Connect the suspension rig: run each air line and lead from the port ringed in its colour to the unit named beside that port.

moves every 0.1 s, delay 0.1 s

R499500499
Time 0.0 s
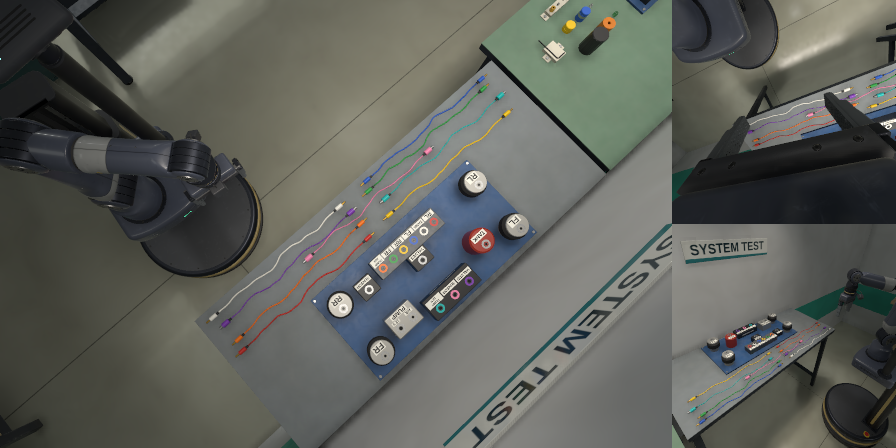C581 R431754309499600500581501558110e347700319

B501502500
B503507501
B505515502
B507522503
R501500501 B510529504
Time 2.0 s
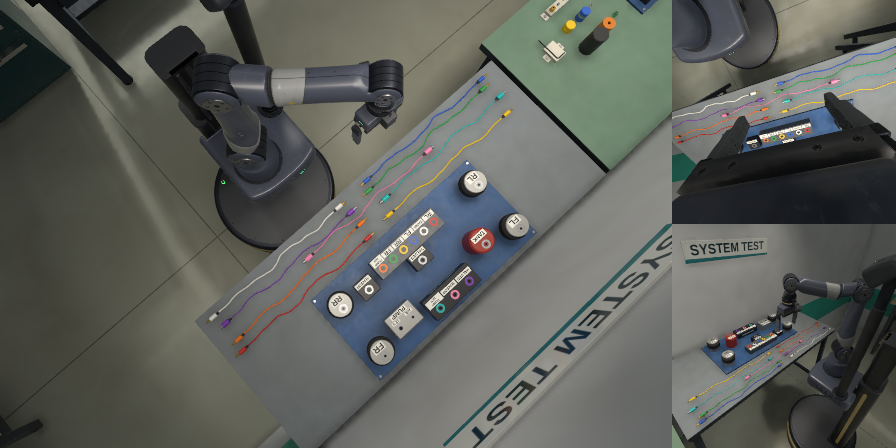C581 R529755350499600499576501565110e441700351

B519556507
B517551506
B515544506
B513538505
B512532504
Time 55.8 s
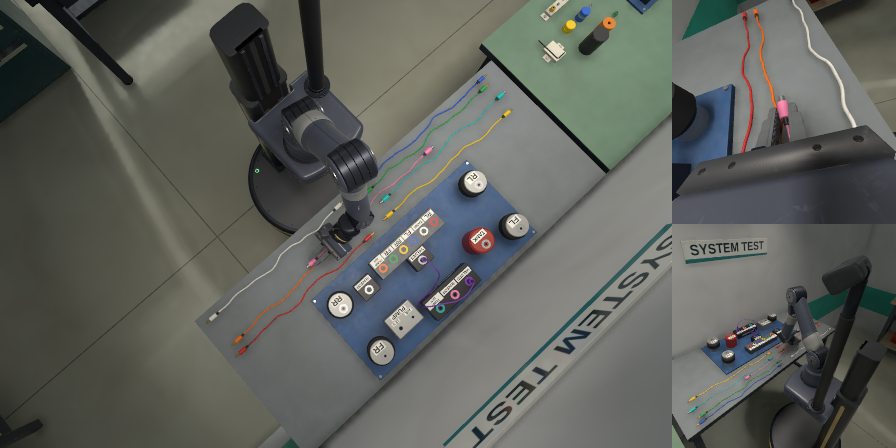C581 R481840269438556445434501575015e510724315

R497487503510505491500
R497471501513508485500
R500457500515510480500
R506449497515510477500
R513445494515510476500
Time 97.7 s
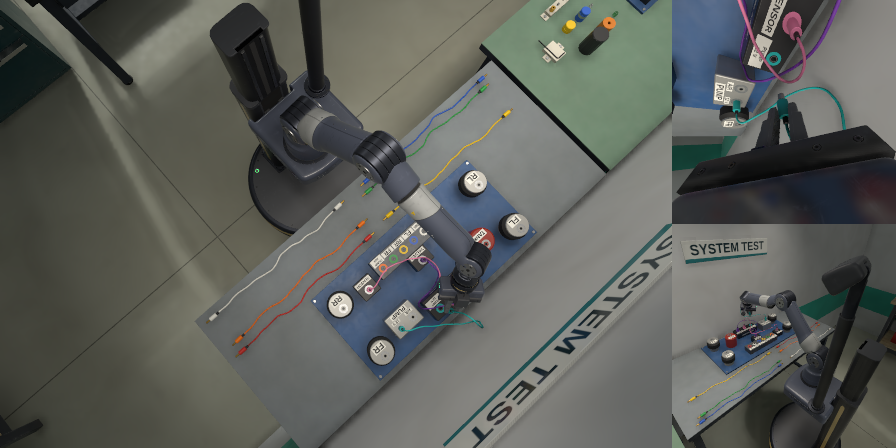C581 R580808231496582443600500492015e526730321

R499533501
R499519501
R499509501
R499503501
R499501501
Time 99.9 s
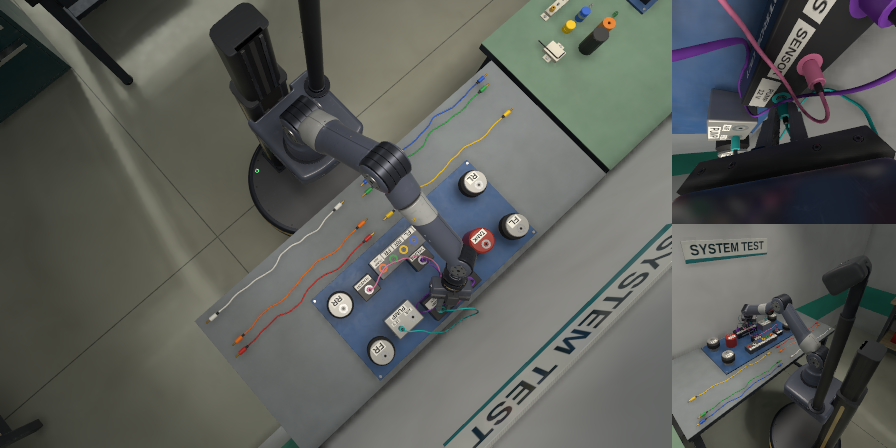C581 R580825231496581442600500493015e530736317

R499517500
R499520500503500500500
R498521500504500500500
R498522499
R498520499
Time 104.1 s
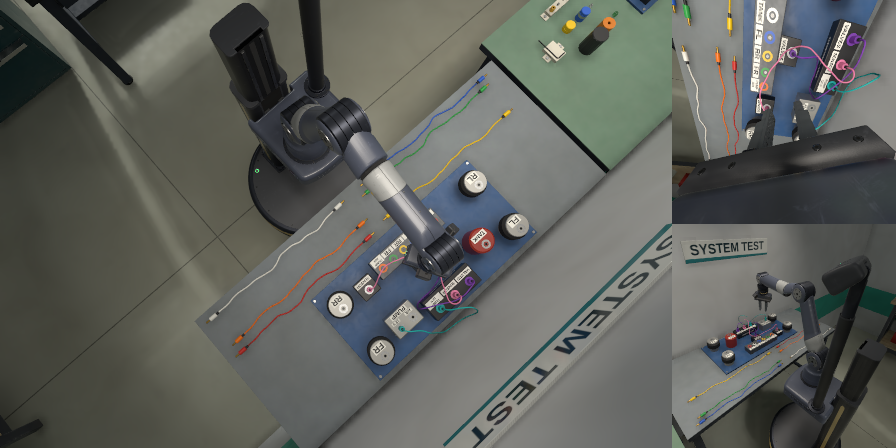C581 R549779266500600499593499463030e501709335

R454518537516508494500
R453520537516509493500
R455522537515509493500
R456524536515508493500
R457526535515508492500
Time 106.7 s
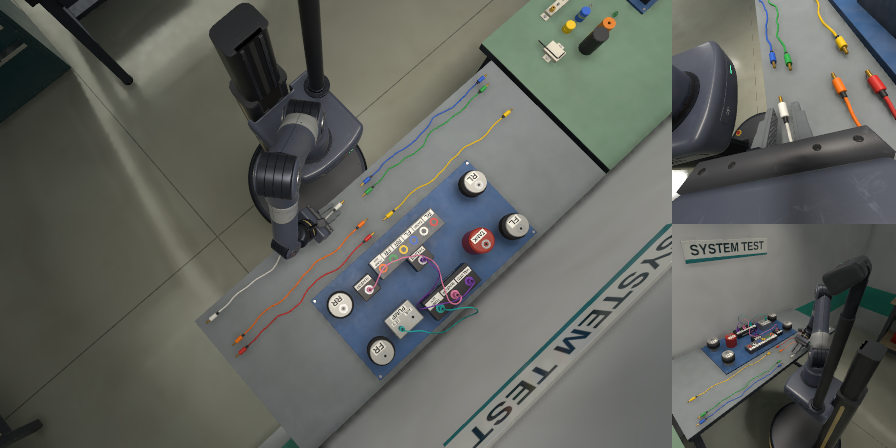C581 R501836312561557555567500425023e469722309

R503514505500498500500
R501509502
R500504501
hold
R500502500500499500477
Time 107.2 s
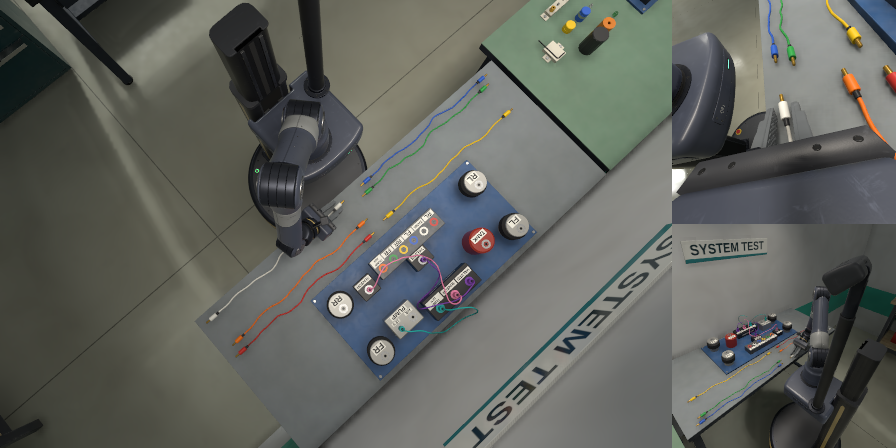C581 R502841315560557557569500427023e470726305

hold
hold
R501502499
hold
hold
R502495500495498504500
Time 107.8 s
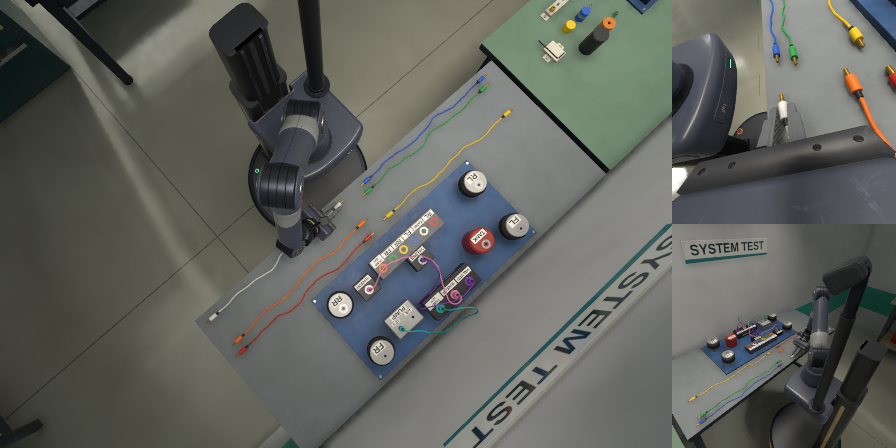C581 R502841315559556558570500428012e470726304

R504487501490494509500
R510475507485489513500
R518468514481486516500
R529469521478484516500
R536473525477484515500
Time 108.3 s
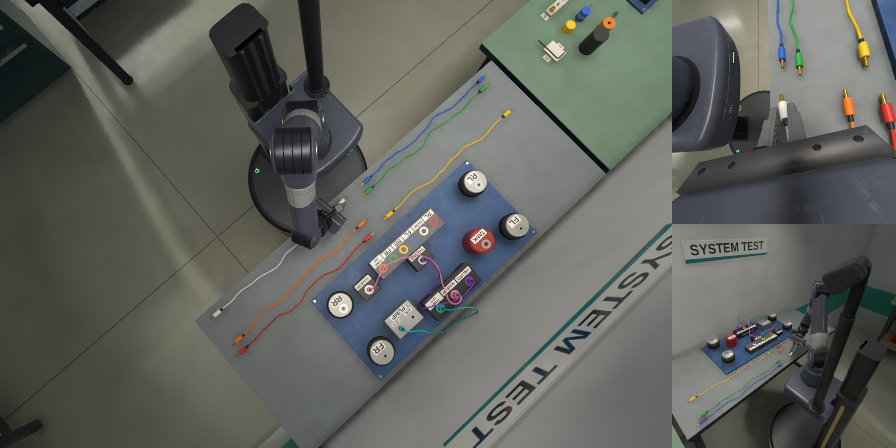C581 R508830318534580548581500442012e484706335

R540477521477485513500
R543479514477485511500
R546481502476484510500
R547483489475485508500
R547485478474485507500
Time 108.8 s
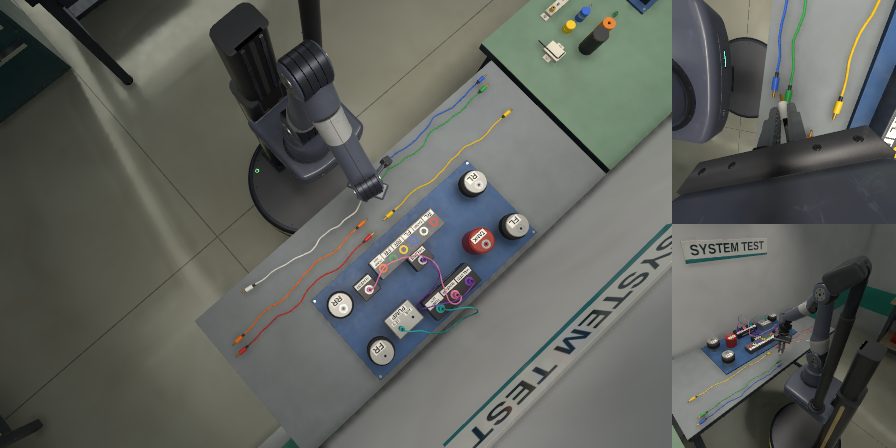C581 R528819325506598517594501466012e486701359

R544488472473484506500
R541490467472484504500
R539491464472485502500
R538493462473485501500
R538495462476486500500
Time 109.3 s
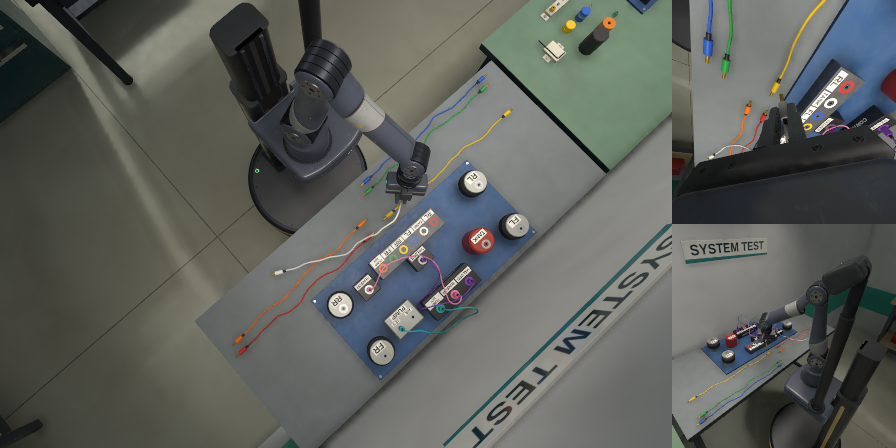C581 R553813308499593463600500497012e498703358

R536500464483490499500
R531506467491495499500
R521513475
R511518485
R503514494
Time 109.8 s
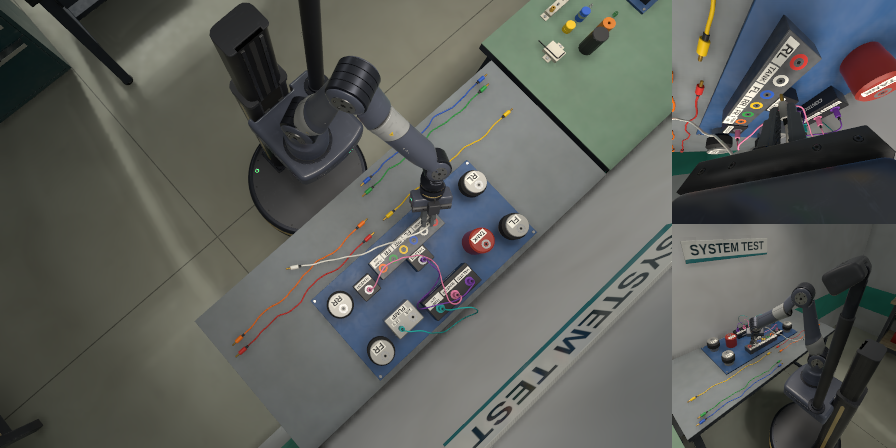C581 R570816292506583444599500510012e513708351

R499507498
R498503500
R498502500
hold
hold
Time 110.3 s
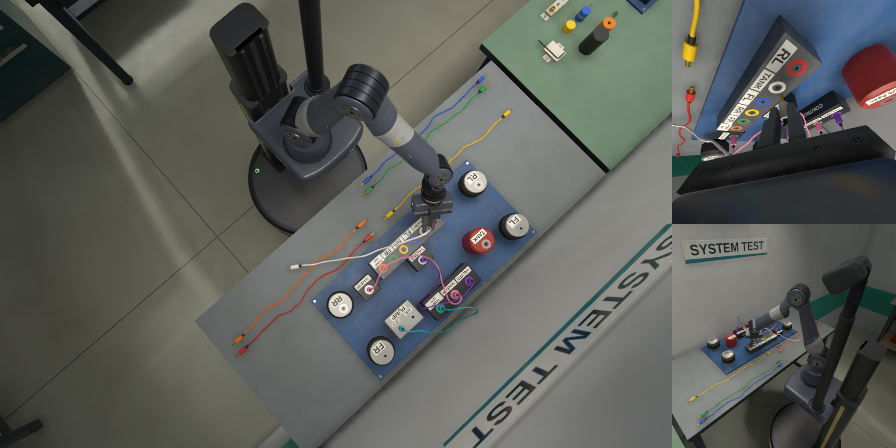C581 R571819291506583444599500510012e514709350

R497504500
R495507499
R496509499
R498508500
R499507500
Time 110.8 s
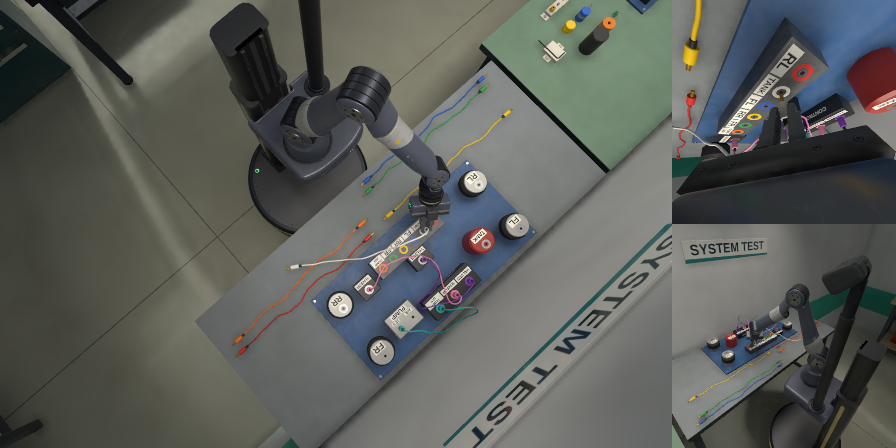C581 R569822291505583445599500510012e515710350

R499506500
R499507500
R498506500
hold
hold
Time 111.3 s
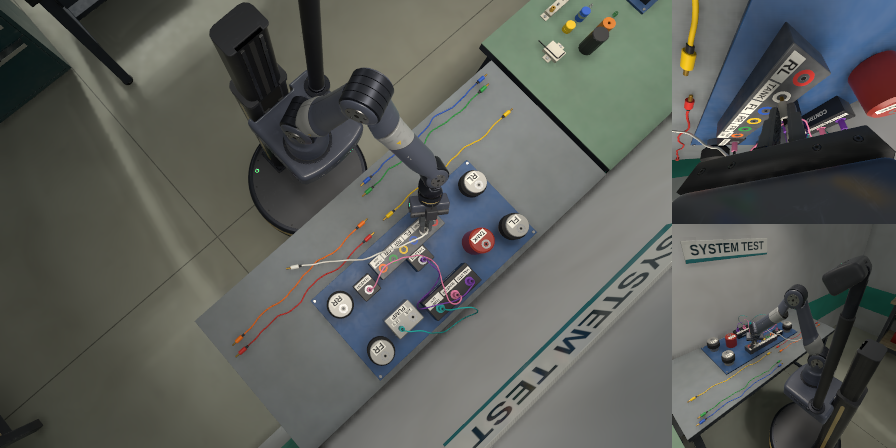C581 R570824291506582444599500510012e517711349

R499505499
hold
R498505499
R498509499
R498513499501500501500
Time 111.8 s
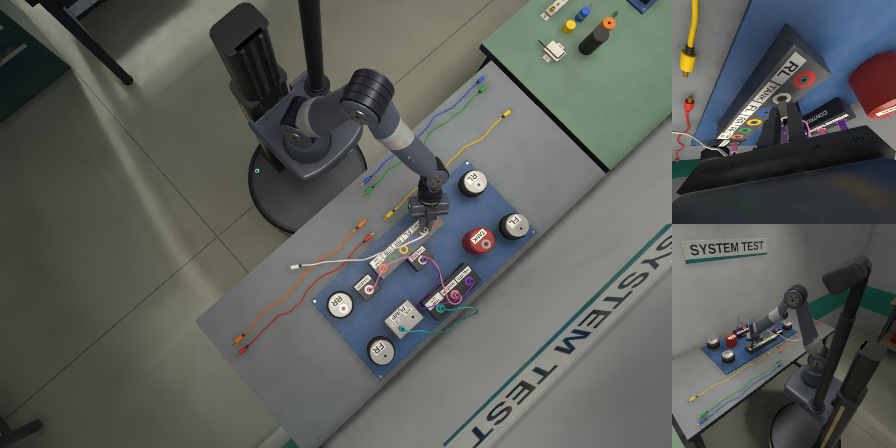C581 R570825291506583444599500510012e518711349

R498516499502500501500
R498519499503500501500
R498520499504500501500
R498520499
hold
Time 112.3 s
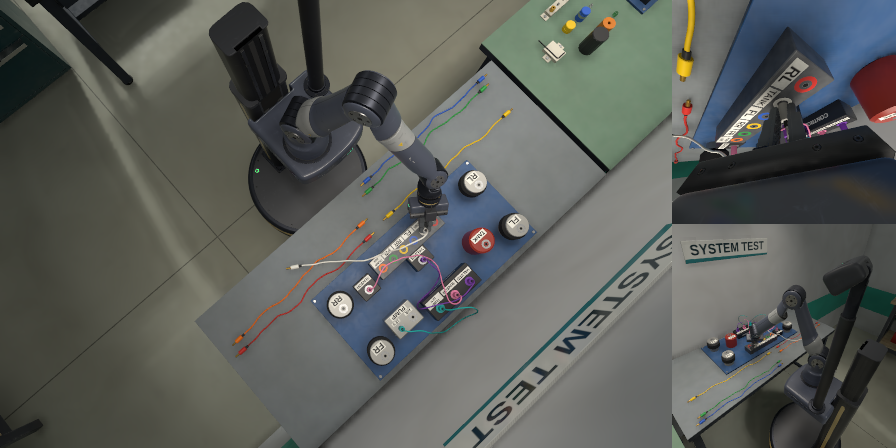C581 R570827291506582444599500510012e520712348

hold
R498511500
R498506500502501501500
R498502500501500501500
R498498500500500500500
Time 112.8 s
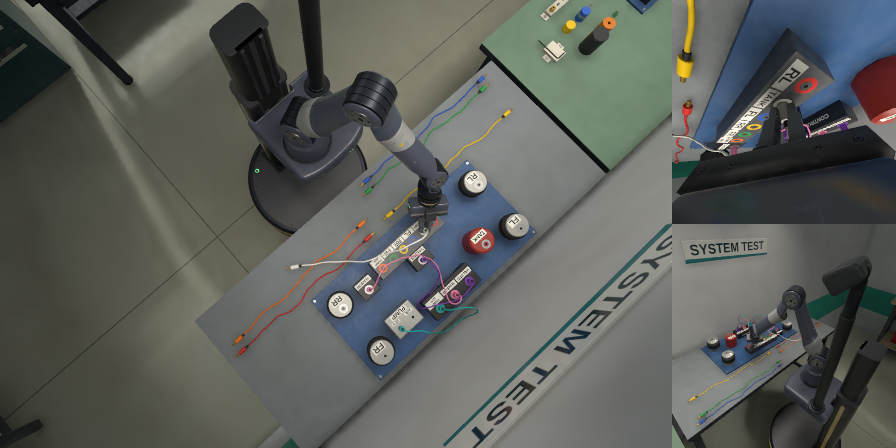C581 R570827291506582444599500510012e519712348

hold
hold
R499499500
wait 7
R499499500500500500514
hold
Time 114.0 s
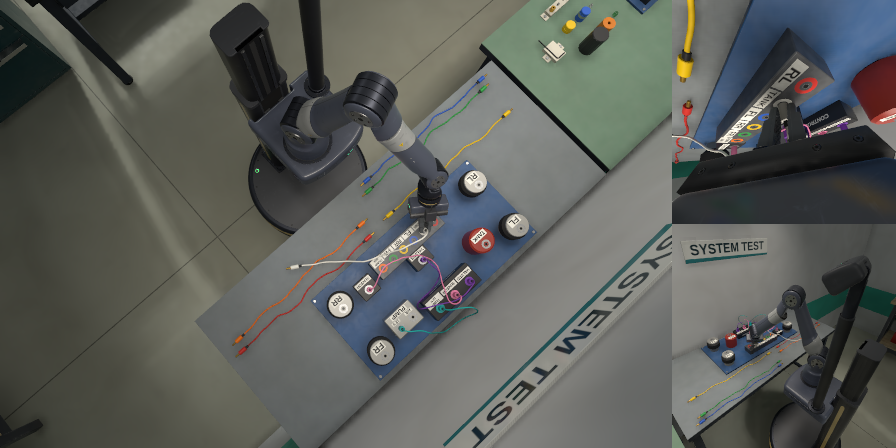C581 R570827291506582444599500510013e519712348

hold
hold
R499500500500500500504
R498496503
R497488507
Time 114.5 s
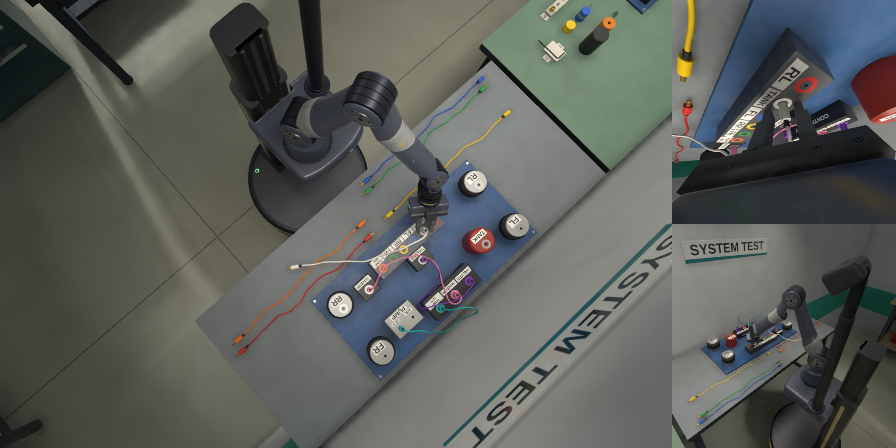C581 R570827291506582444599500510030e519712348

R497476513
R497465518
R494457517503497501500
R488453509507493501500
R477463498512488502500
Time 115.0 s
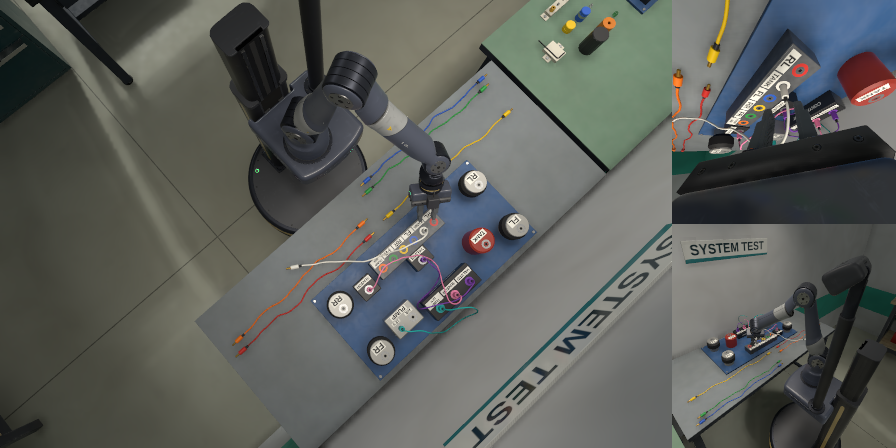C581 R567808299508585448599500515030e503704357

R463483489516483504500
R454499484517481506500
R452505483517479507500
R451508483518478508500
R449511482518478511500
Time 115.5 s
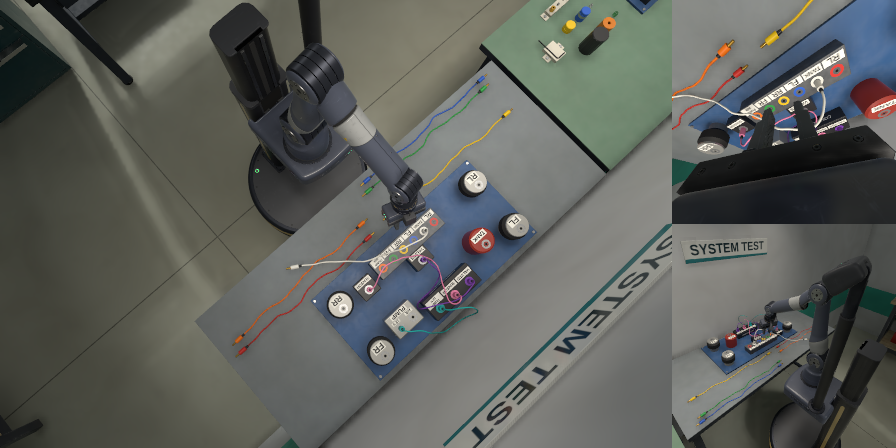C581 R546805292511597477590500544030e490701357

R447513481517477513500
R445514481517476515500
R445515482516476516500
R445516481514476518500
R445516481512476519500
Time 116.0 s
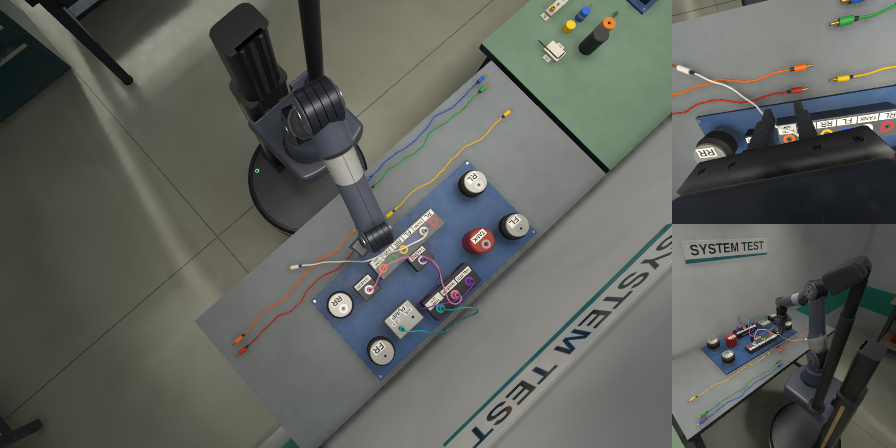C581 R517812282489599509563499578030e492705341

R446517481510476520500
R446518482509477521500
R447519482507477523500
R448520482505476523500
R450522483503475523500
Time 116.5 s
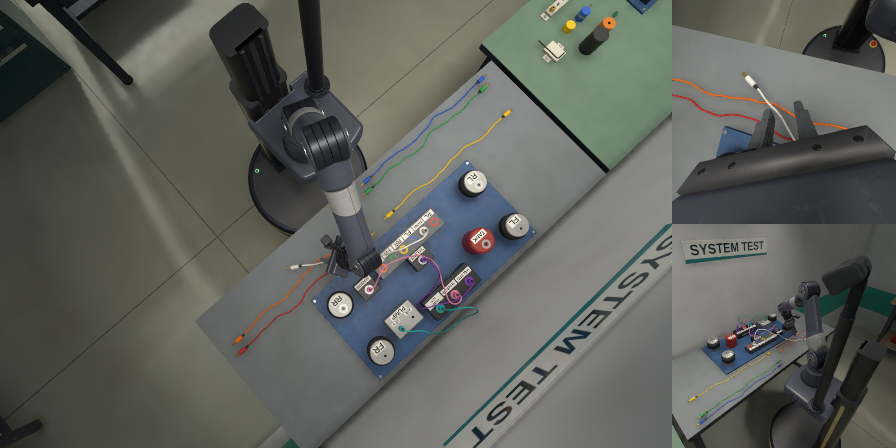C581 R489821273450585514525500597030e495713324

R455523485501475523500
R468522488499477523500
R480520492498479520500
R492513495498485513500
R497506498498492507500
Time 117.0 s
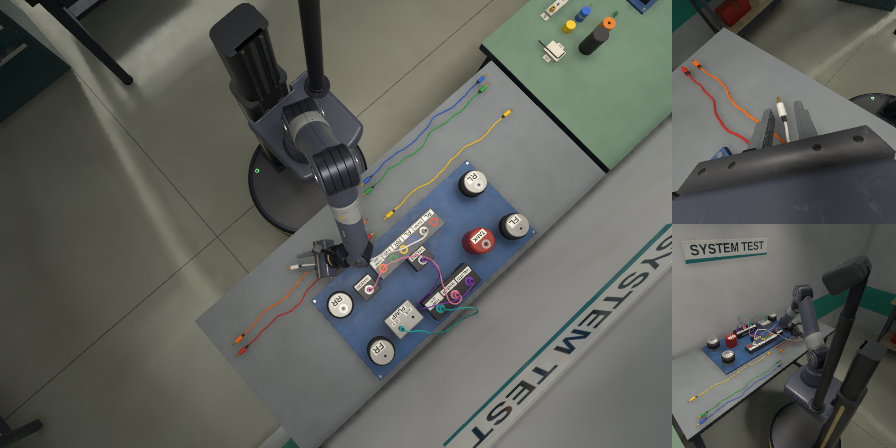C581 R470833267420559488484499599030e502724311

R500502499
hold
R500500500500499500500
hold
R500500501500500500493
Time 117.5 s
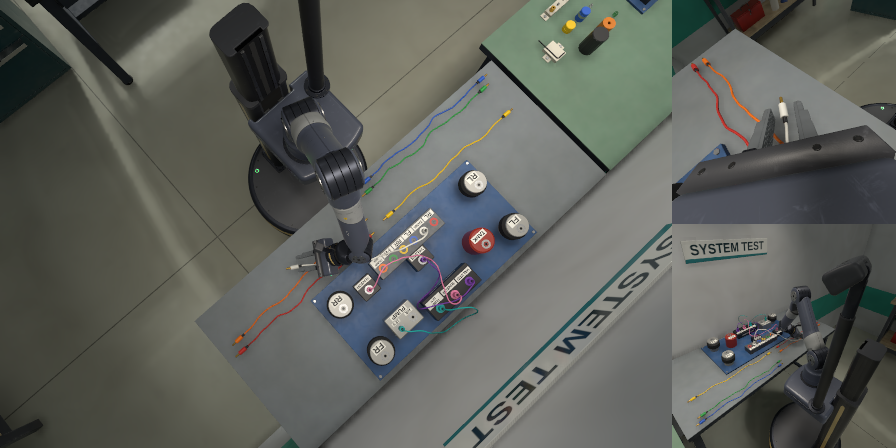C581 R470834267419557485481500598030e503725311

R498501500
R496504498500499500500
R493508496
R493511495
R494513496
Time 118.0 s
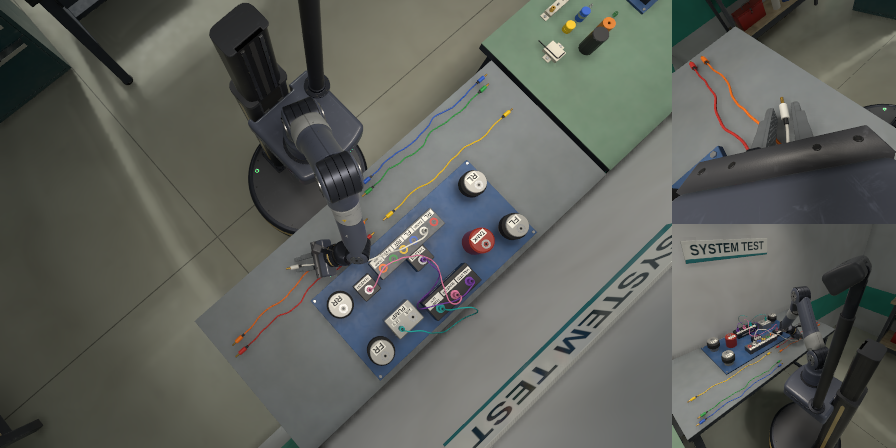C581 R468837265420557484481500598023e502727308

R496513498500499500500
R498509499
R499504500
hold
R499502500499500499477
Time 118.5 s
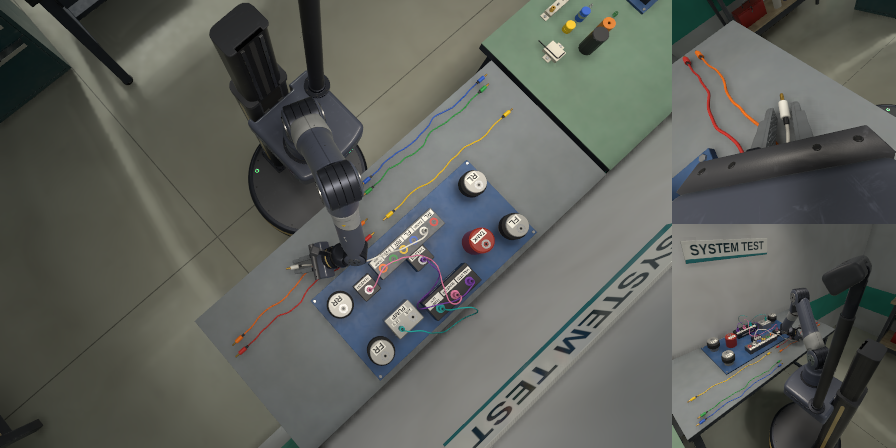C581 R467841264419557484480500598023e503730305

hold
hold
hold
hold
hold
R501493499500503496500
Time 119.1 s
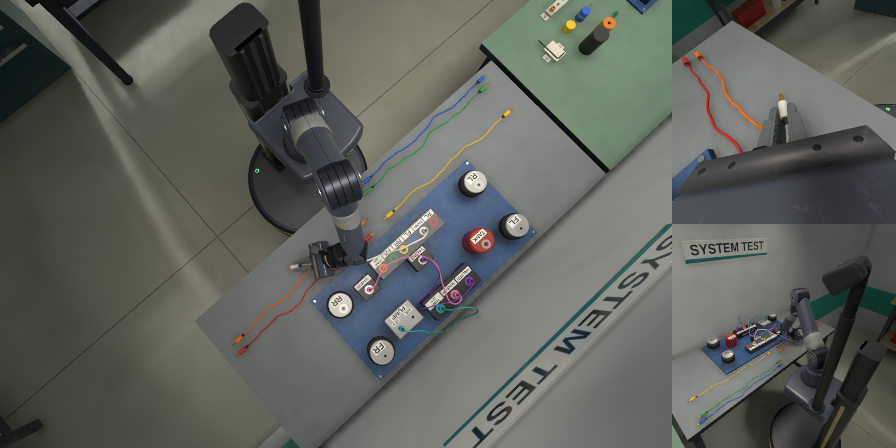C581 R467841265419557484480500598012e503730305

R504484501501507493500
R515474510501511489500
R529467518501515486500
R541467524501517485500
R549469528500518484500
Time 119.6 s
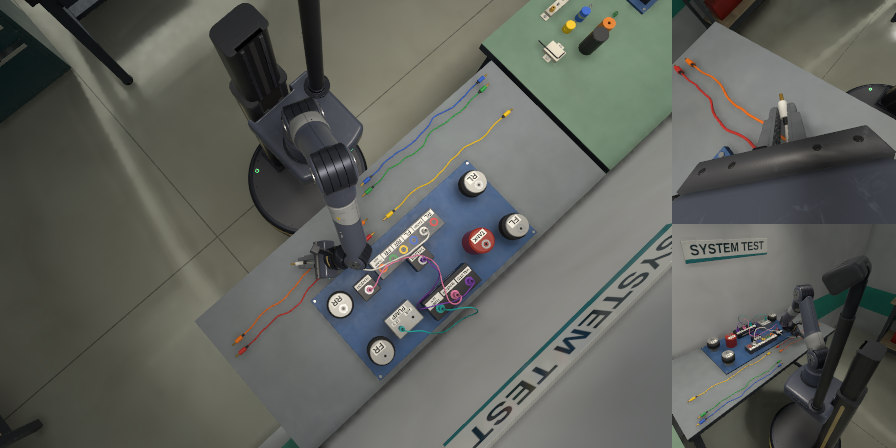C581 R474831268427569496496501600012e499720315

R553472530499517484500
R554474530498517484500
R555476528497518484500
R557477524497518484500
R560477519496518485500
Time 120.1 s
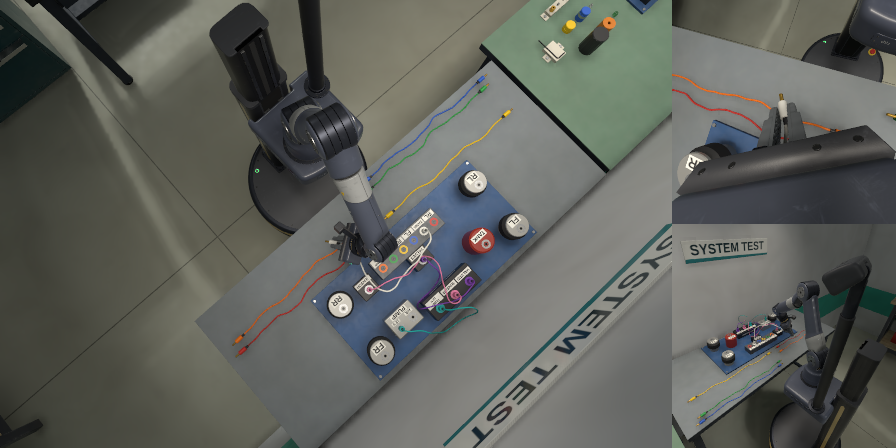C581 R501816283452587513528501596012e499710331

R560478515494517486500
R562479511493517486500
R562480507492518486500
R564480503491518486500
R563481500491517487500
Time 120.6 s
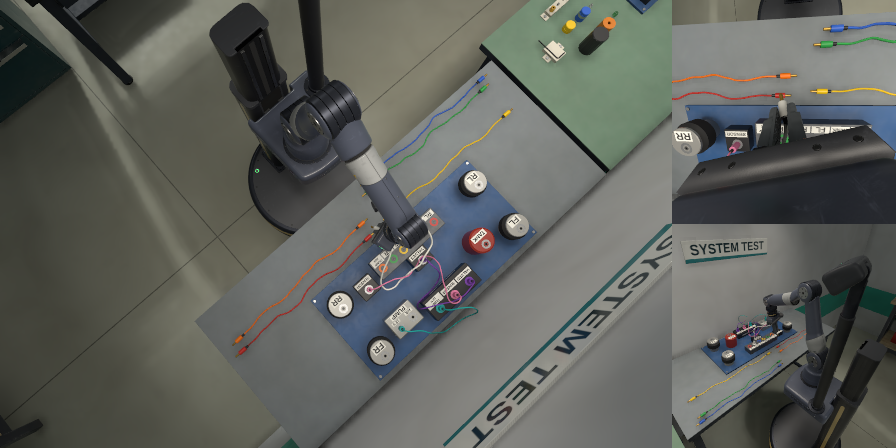C581 R535805290480597513557501582012e500707341

R563482497490517488500
R563483494489518489500
R563484493488518489500
R563485492487517490500
R564487491486517491500
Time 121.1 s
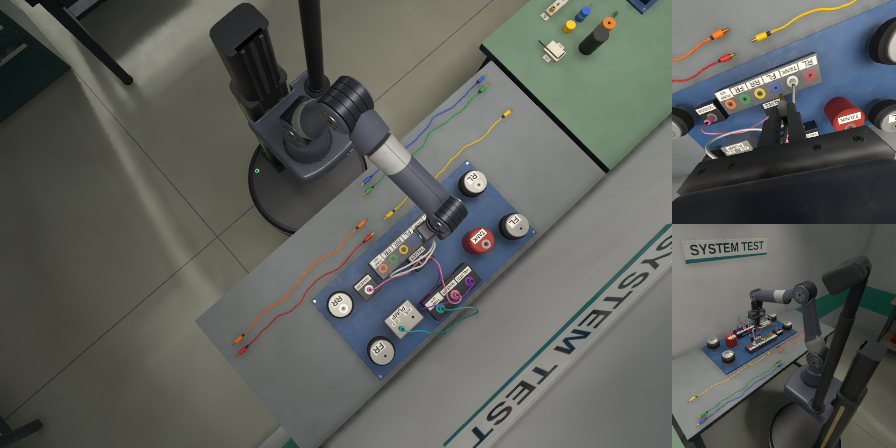C581 R572794287504600493582500557012e509709343

R565491490486518492500
R565497490486518493500
R563505490485518494500
R554520491484517495500
R542532493484517495500
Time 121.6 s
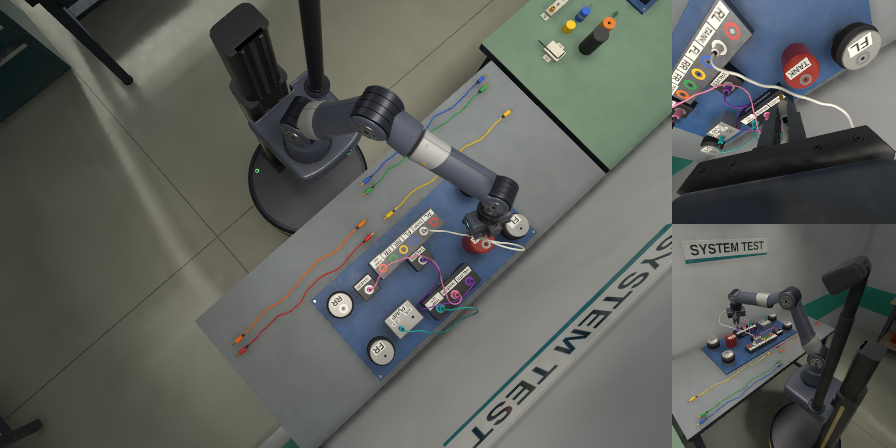C581 R603792282509594468595501530012e526718342

R523534496485516496500
R507529499487514498500
R500519500491510499500
R499509500495505500500
R498503500498502500500
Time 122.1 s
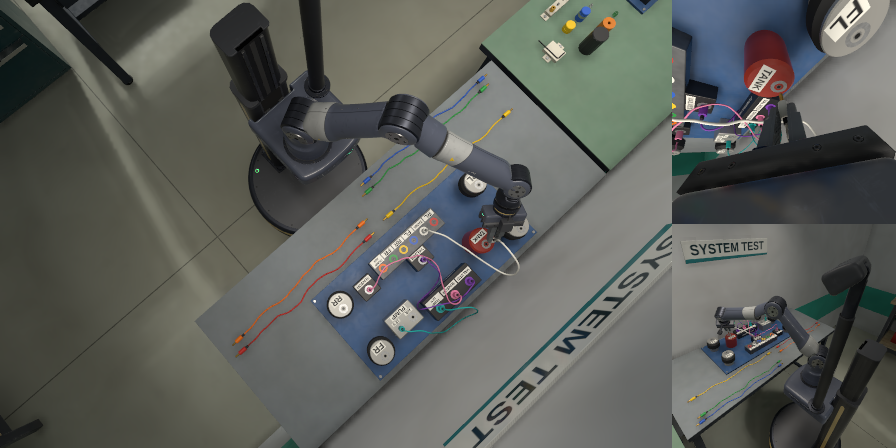C581 R615807281502583444600500504012e540729343

R498502500
hold
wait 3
R498499500
R497499499
hold
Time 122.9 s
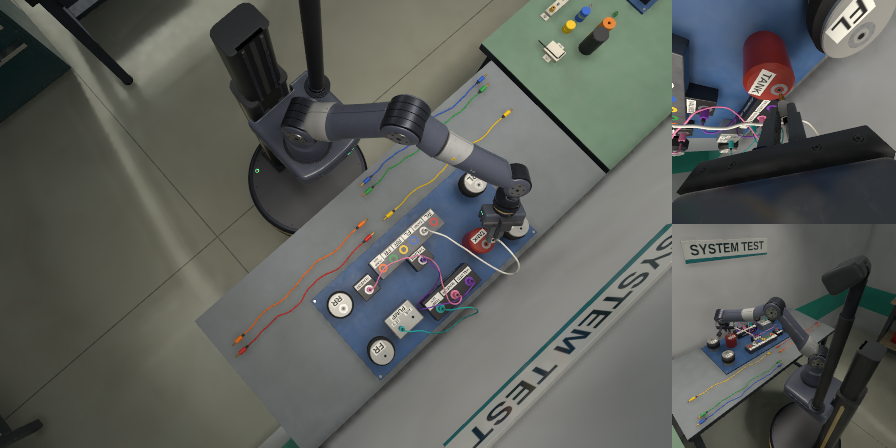C581 R615809281501582443600500502012e541730344

hold
hold
R498501498
R497504495
R497507496
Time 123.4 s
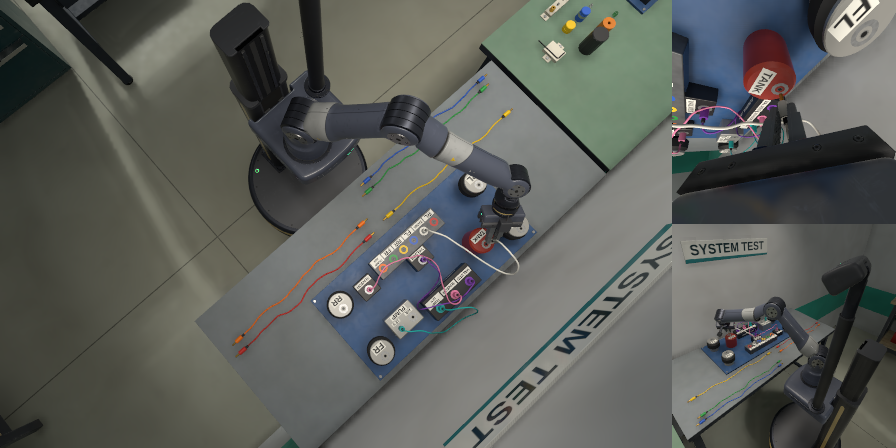C581 R615810279501582443600500502012e541730343

R498507498
R499506500
R499506500
R499508501
R499510500
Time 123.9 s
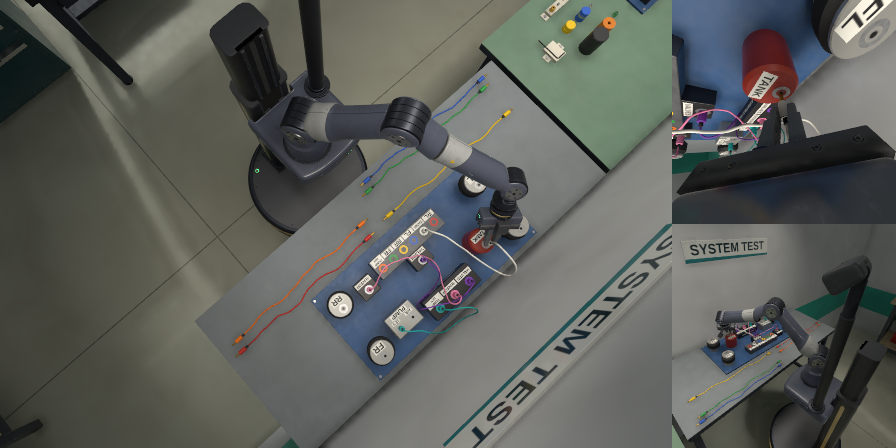C581 R614812279501582442600500502012e542731343

R499511500
hold
hold
R499504500
R499498500
R499496501
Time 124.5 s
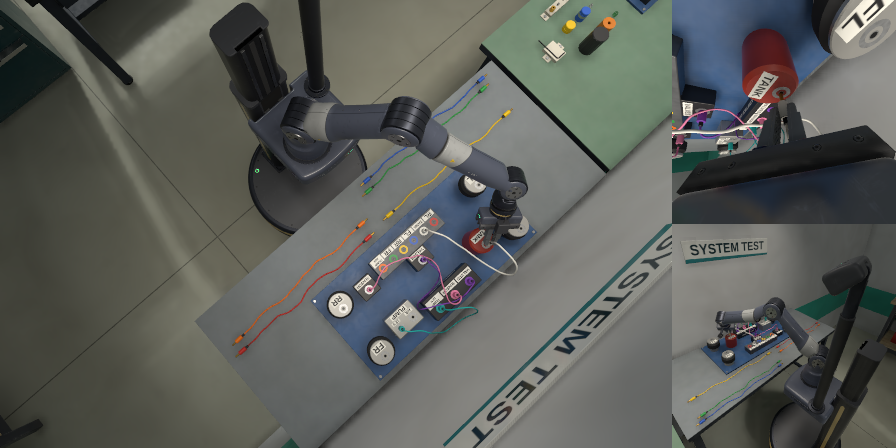C581 R614812279501581442600500502012e542731343

R500495502
R500498502
R500501501
R499504500
R498506500
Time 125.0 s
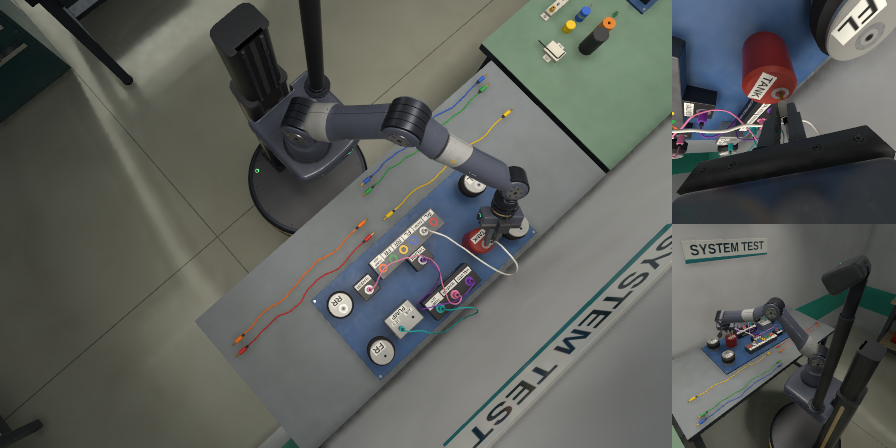C581 R615812279501582443600500502012e542731343

R498506500
R499507500
hold
R499505500
hold
hold
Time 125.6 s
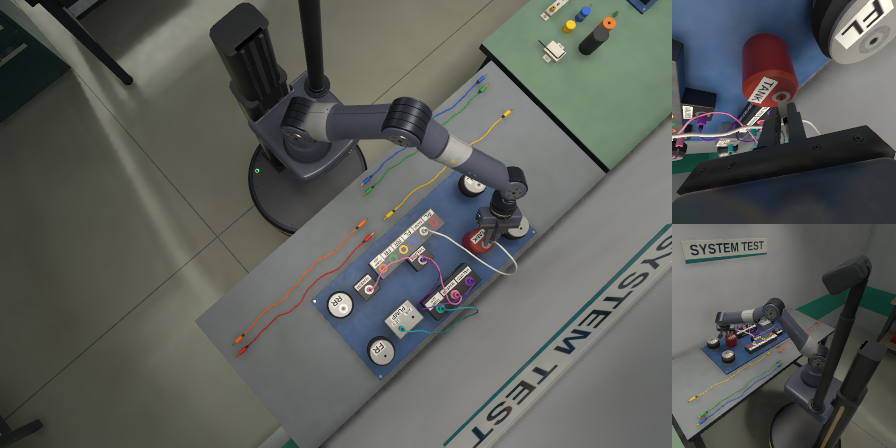C581 R615813279501582442600500502012e542732343

R499509500
R499514500502500500500
R499517500503500500500
R499520500
R499521500
R499522500504500501500
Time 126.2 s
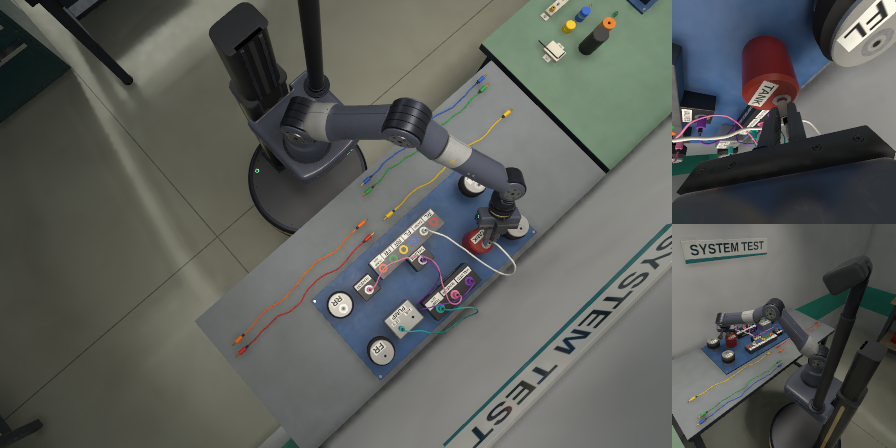C581 R615815279502581442600499502012e543733342

R499519500
R499517500
R499512501503499501500
R499506501502499501500
R499501501501500500500
